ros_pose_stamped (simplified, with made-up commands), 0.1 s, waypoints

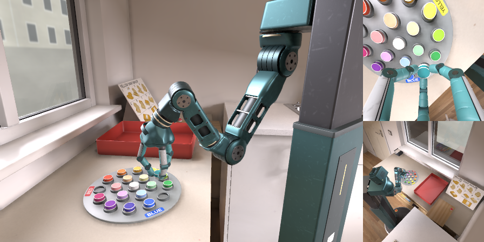R 155 434 903, 0 0 -100, -67 -74 0, 25, tips 0 -21 152, 19 11 152, -17 10 152. Base. Camera -394 735 1239, 79 -55 -27, -58 -82 -1
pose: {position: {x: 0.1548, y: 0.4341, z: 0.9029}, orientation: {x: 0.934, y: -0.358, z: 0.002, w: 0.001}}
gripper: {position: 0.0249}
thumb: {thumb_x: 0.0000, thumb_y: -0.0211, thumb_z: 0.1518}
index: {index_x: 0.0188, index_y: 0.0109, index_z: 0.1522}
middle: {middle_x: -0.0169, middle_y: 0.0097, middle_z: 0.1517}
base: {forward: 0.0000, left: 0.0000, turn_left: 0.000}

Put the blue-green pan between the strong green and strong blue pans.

pose: {position: {x: 0.1299, y: 0.4370, z: 0.8729}, orientation: {x: 0.942, y: -0.337, z: -0.002, w: 0.000}}
gripper: {position: 0.0096}
thumb: {thumb_x: 0.0000, thumb_y: -0.0134, thumb_z: 0.1485}
index: {index_x: 0.0079, index_y: 0.0064, index_z: 0.1480}
middle: {middle_x: -0.0088, middle_y: 0.0057, middle_z: 0.1478}
